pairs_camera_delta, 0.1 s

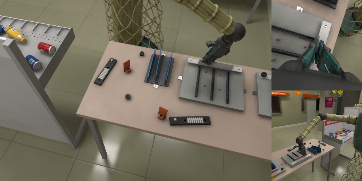R 397 -167 1217, -30 46 84, 24 -81 53, 3. Base. Camera 990, 1 -56 -83

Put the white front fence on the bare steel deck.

position x=+1 y=+3 z=+5 rotation rx=+0.0 ry=-0.3 rz=+0.1 grip=-3 | base forward=+0 left=+0 turn_left=+0.0
